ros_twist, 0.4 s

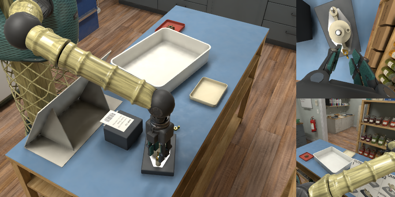R 735 -769 101, 0 1 -100, 86 -51 0, 34. Base. Camera 799 -1484 989, -11 74 -67, 99 14 0

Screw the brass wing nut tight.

twist: {linear: {x: -0.001, y: -0.001, z: -0.025}, angular: {x: 0.00, y: 0.00, z: 1.80}}
gripper: {position: 0.034}
cmd_vel: {linear: {x: 0.000, y: 0.000}, angular: {z: 0.000}}
